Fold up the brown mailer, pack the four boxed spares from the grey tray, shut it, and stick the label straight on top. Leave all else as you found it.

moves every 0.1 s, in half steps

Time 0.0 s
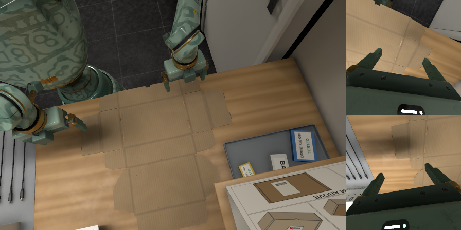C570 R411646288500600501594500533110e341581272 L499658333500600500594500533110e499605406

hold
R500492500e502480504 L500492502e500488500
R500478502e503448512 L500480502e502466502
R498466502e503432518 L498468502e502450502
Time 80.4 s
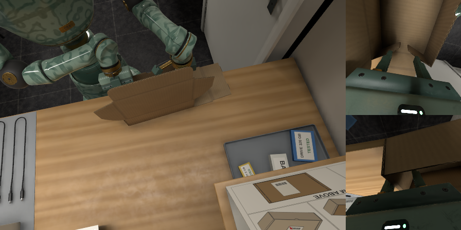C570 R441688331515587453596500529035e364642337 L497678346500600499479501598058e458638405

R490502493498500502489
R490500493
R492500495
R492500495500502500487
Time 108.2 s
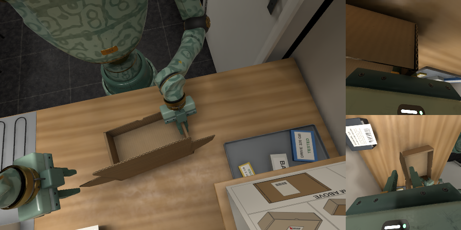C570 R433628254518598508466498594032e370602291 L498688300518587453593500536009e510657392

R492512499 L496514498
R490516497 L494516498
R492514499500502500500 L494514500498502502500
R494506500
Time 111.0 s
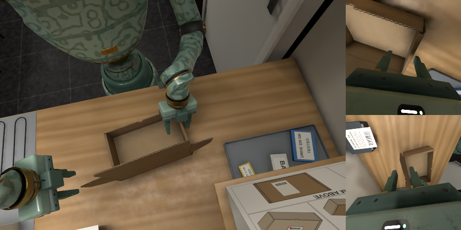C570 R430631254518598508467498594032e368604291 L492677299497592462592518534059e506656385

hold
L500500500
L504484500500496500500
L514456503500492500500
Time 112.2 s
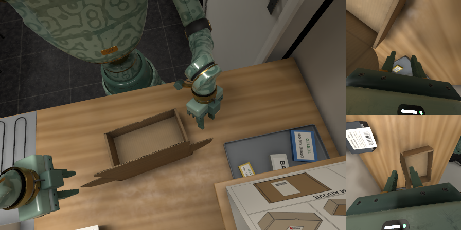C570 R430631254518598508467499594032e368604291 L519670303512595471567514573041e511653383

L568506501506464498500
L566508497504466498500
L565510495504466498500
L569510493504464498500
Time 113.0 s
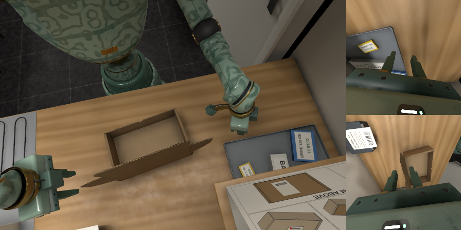C570 R430631254518598508467499594032e368604291 L548676300524597490520506598041e517644373

L567512489504464498500
L565512489504466498500
L565512489504466498500
L565512489504464498500
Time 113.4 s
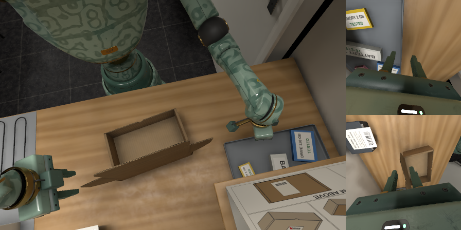C570 R430631254518598508467499595032e368604291 L563679298525597501492501600041e521635364

L549508492502474498500
L522502496500488498500
R498498502
hold
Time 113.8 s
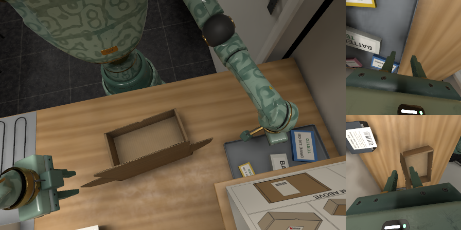C570 R430631254518598508467498594032e368604291 L569680297525597505480500598041e523628359

hold
hold
hold
L498496500
hold
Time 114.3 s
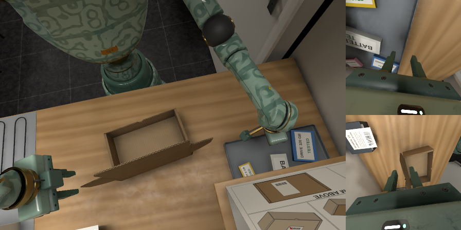C570 R430631254518598508467498594032e368604291 L569680297525597505480500598041e523628359

hold
hold
L502530498
L504560496
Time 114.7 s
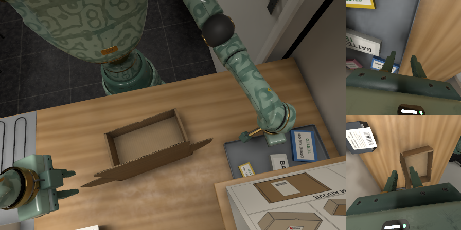C570 R430631254518598508467499594032e368604291 L569685297525597505480500598041e523627359

L504562498
L504546500
R500498502 L502524500
hold
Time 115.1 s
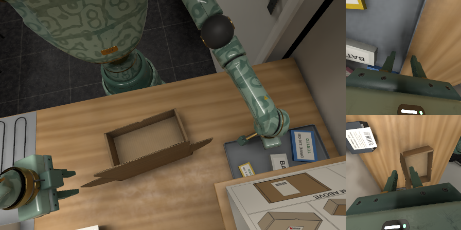C570 R430631254518598508467498594032e368604291 L570693297525597505480500598041e521624356

hold
L500500500500500500460
hold
hold
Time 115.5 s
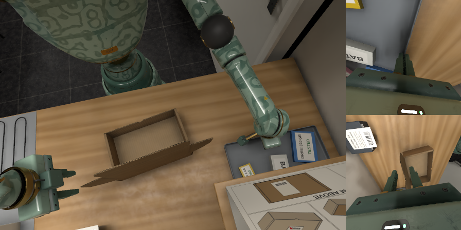C570 R430631254518598508467498594032e368604291 L570693297525597505480500598003e521624355

L498498500
hold
hold
hold
L500498500500502500500
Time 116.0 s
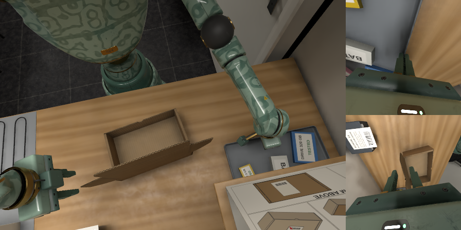C570 R430631254518598508467498594032e368604291 L570693297525597505479500598003e521624355

L495498510
L486498525
L479498545e509568567
L473500560
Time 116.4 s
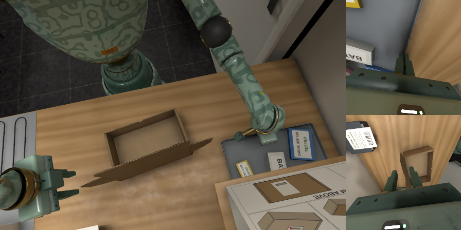C570 R431631254518598508467498594032e368604291 L567693301525597505480500598003e522634364

L469498570
L466498576
L468498578
L468498578
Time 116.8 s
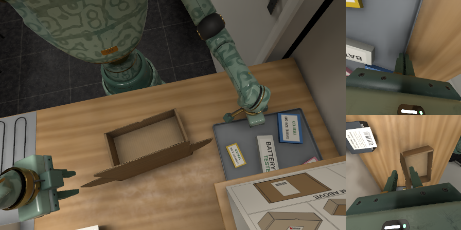C570 R430631254518598508467498594032e368604291 L560693317526597504481501598003e520648382

L468498574e483536569
L466498574
L467498572500498500500
L467500572
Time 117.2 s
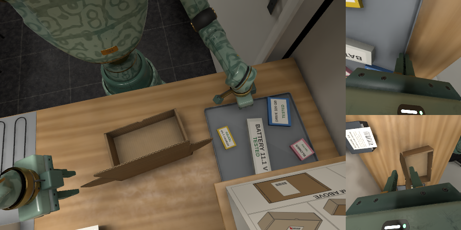C570 R431631254518598508467498594032e368604291 L553693333526597504480501598003e515655397

L471498564
L478498553e483512545
L485498533e492506527
L495498516
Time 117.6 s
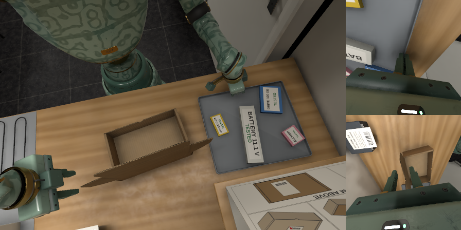C570 R430631254518598508467498594032e368604291 L548693343526597505480501598003e511658407

L500498504502500500527
hold
hold
hold
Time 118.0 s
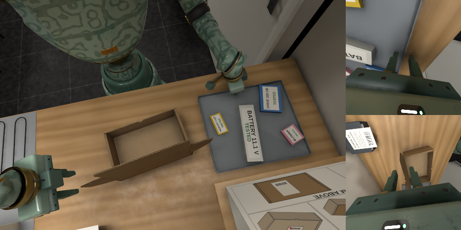C570 R430631254518598508467498594032e368604291 L548693344526597505480500598030e511658407

hold
hold
L498456500
L500414498498500500500e446514438
L504412498e396516392
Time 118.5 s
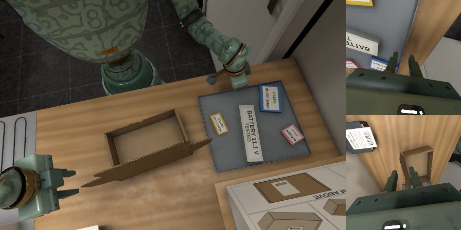C570 R430631254517598508467499594032e368604291 L548681343526597504481501598030e506660401

L504432502e381500373
L500442504504500498505e406482387
L506456500504512498500e455478426
L514476497504524500506
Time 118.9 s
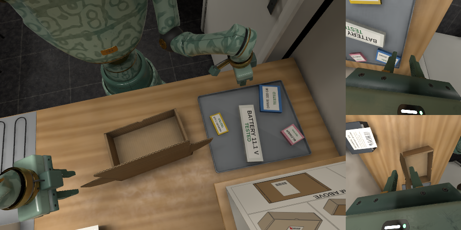C570 R430631254518598508467498594032e368604291 L549671343525597503487501599040e487658379

L521488494504532502500
L523498492504536502505e519494493
L525500490504536502500e517494493
L525500492502538500505e518494495
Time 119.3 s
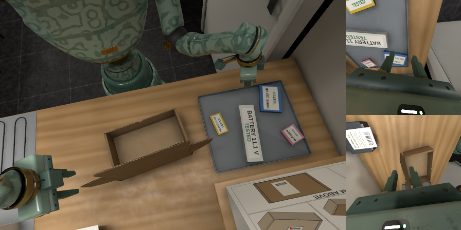C570 R430631254518598508467499594032e368604291 L554670341523597499514498599050e491656377

L523502492502538502500e516496495
L523502490502538502506e522496498
L523500490502536502500
L523500492502536502505
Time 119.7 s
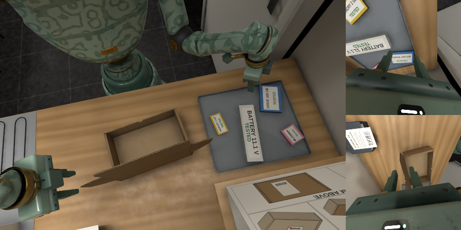C570 R430631254518598508467498594032e368604291 L559671339520598494542497591061e496655376

L523500492502536502500
L523502492502538502505
L523502492502538502500
L523502492502536502505
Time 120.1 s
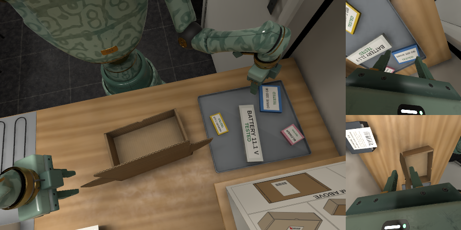C570 R430631254518598508467498594032e368604291 L565671337516598491566496575071e504654378

L523500492500536502500
L523500492500538502506e543490521
L523502492502538502500
L523502494502536502505
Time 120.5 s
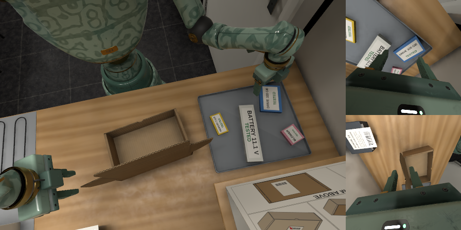C570 R430631254518598508467499594032e368604291 L570672335511599488585497553082e513652382

L523502494502536502500
L523500492502538502505
L523500492502538502500
L523500492502536502505
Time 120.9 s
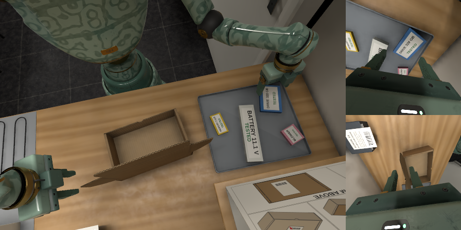C570 R430631254518598508467498594032e368604291 L574672333506599487595498530087e521648384

L523502494502536502500
L523500494502538502506
L523500494500538502500
L523500494500536502500
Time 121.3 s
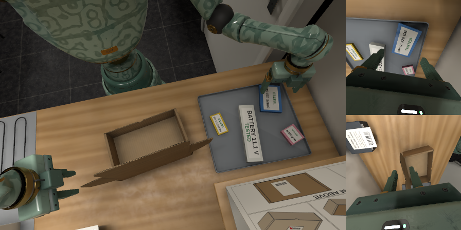C570 R430631254518598508467499594032e368604291 L580673331500599487600500499098e528642384

L514500495500524500500
hold
hold
L498500502
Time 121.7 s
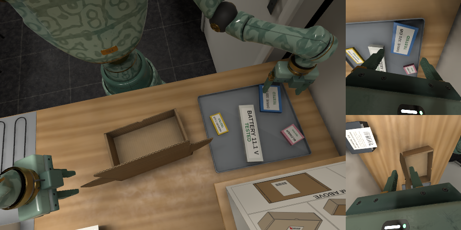C570 R430631254518598508467498594032e368604291 L581673331499599487600500491098e530640384

L498502502500500500497
L496528504
L491562507
L491578507500498500500
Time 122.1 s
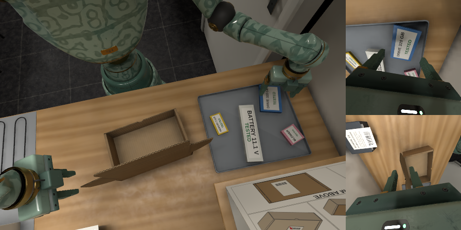C570 R430631254518598508467498594032e368604291 L580679332499599488600500491095e529642386

L494574506
L496558504
L498540502
L500522500
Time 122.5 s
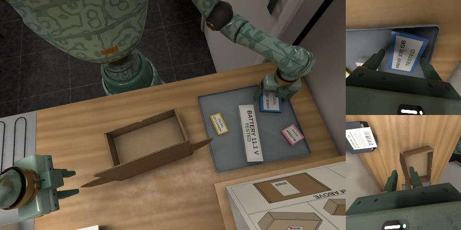C570 R430631254518598508467498594032e368604291 L579693332499599488600500492095e528645389

hold
hold
L500498502500500500470
hold
